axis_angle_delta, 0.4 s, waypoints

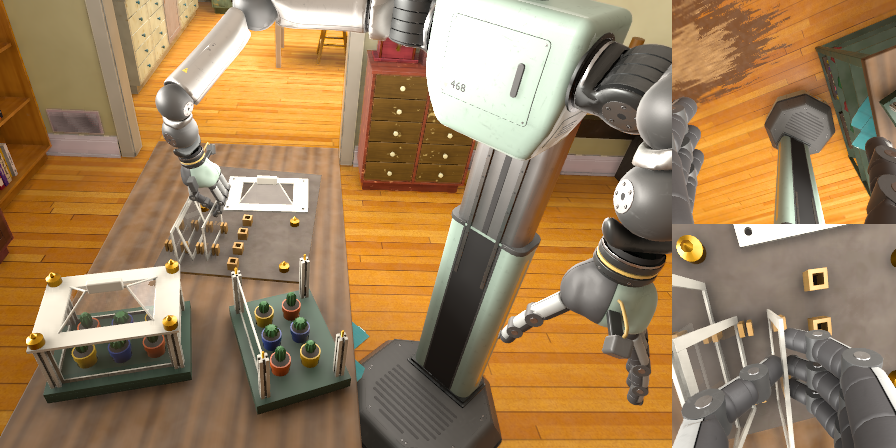R 464 -477 113, -25 3 -97, -65 74 19, 0, tips 0 -9 144, 23 7 146, 0 7 146, -23 6 147. L 448 382 378, -1 0 -100, 40 -92 0, 126, tips 0 76 145, 23 -74 147, 0 -74 147, -23 -74 147. Base. Camera 931 440 847, -56 -56 -61, -74 67 6

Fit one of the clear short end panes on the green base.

right position: 0.0 0.0 0.5; thumb: 0.0 1.7 -0.9; index: 0.0 -0.8 -0.4; middle: 0.0 -0.9 -0.4; ring: 0.0 -1.0 -0.5
left position: 0.0 0.0 0.0
base: 0.0 0.0 0.0
